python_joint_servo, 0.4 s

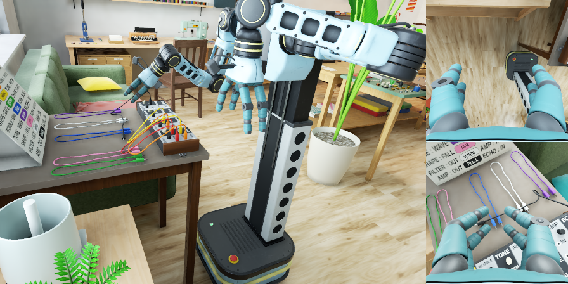R joints 3 13 -18 124 -14 -90 138, 499 -227 156, 63 -24 -74, -46 -88 -10, 24, tips 19 -20 131, 19 20 131, -19 20 131, -19 -20 131. L joints 90 88 -78 123 -83 101 -55, 368 362 291, 0 0 -100, 0 -100 0, 112, tips 19 66 131, 19 -66 131, -19 -66 131, -19 66 131. Torso joints 759. Base. Camera 699 867 525, -42 -79 -46, -90 43 8
right.servo_j([0.056, 0.235, -0.319, 2.171, -0.239, -1.578, 2.405])
right.gripper.move(0.024)
right.move_thumb(0.019, -0.020, 0.131)
right.move_index(0.019, 0.020, 0.131)
right.move_middle(-0.019, 0.020, 0.131)
right.move_ring(-0.019, -0.020, 0.131)
left.servo_j([1.573, 1.541, -1.353, 2.141, -1.452, 1.756, -0.960])
left.gripper.move(0.112)
left.move_thumb(0.019, 0.066, 0.131)
left.move_index(0.019, -0.066, 0.131)
left.move_middle(-0.019, -0.066, 0.131)
left.move_ring(-0.019, 0.066, 0.131)
torso.move(0.759)
base.move(0.000, 0.000, 0.000)

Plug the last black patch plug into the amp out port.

right.servo_j([0.404, -0.126, -0.245, 1.617, -0.385, -1.844, 2.634])
right.move_thumb(0.019, -0.021, 0.131)
left.servo_j([1.574, 1.543, -1.352, 2.143, -1.449, 1.758, -0.959])
